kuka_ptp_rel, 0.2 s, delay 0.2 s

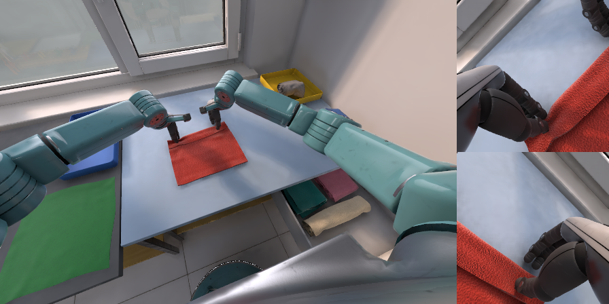R joints 73 23 -59 74 39 -71 41, 669 -142 729, -12 4 -99, 99 6 -12, 24, tips 15 27 124, 21 67 125, 4 67 125. L joints 90 11 -90 68 51 -65 65, 652 22 729, -13 -5 -99, -99 4 13, 0, tips 16 -36 125, 22 -49 125, 5 -49 125. Torso joints 165. Base. Head -20 54. Camera 202 -25 1205, 55 -20 -81, -34 -94 0

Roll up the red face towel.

R: PTP_REL {A1 -0.17, A2 0.27, A3 0.03, A4 0.67, A5 -0.06, A6 -0.26, A7 0.27}
R: GRIP(12.8)
R: SET_index({index_x 0.0, index_y -2.0, index_z 0.1})
R: SET_middle({middle_x 0.0, middle_y -1.1, middle_z 0.0})
